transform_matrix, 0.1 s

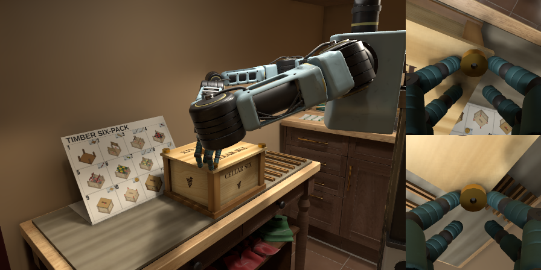R 588 -189 198, 3 -8 -100, 93 36 0, 24, tips 19 -19 131, 19 21 131, -19 21 131, -19 -20 131. L 441 147 198, 9 1 -100, -13 99 0, 26, tips 19 21 131, 19 -21 131, -19 -20 131, -19 18 132. Base. Camera 16 906 533, 48 -83 -27, -87 -49 -3
right matrix: -0.360 0.932 0.034 0.588 0.929 0.361 -0.077 -0.189 -0.084 0.004 -0.996 0.198; gripper: 0.024; thumb: 0.019 -0.019 0.131; index: 0.019 0.021 0.131; middle: -0.019 0.021 0.131; ring: -0.019 -0.020 0.131
left matrix: -0.988 -0.126 0.086 0.441 -0.126 0.992 0.009 0.147 -0.087 -0.002 -0.996 0.198; gripper: 0.026; thumb: 0.019 0.021 0.131; index: 0.019 -0.021 0.131; middle: -0.019 -0.020 0.131; ring: -0.019 0.018 0.132
base: 0.000 0.000 0.000

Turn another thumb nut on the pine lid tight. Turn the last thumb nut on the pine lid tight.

right matrix: -0.235 0.972 0.021 0.586 0.969 0.236 -0.077 -0.189 -0.080 0.002 -0.997 0.197; gripper: 0.022; thumb: 0.019 -0.021 0.131; index: 0.019 0.017 0.131; middle: -0.019 0.016 0.131; ring: -0.019 -0.015 0.131
left matrix: -0.996 0.006 0.086 0.441 0.006 1.000 -0.003 0.145 -0.086 -0.002 -0.996 0.197; gripper: 0.010; thumb: 0.019 0.020 0.131; index: 0.019 -0.017 0.131; middle: -0.019 -0.016 0.131; ring: -0.019 0.014 0.131
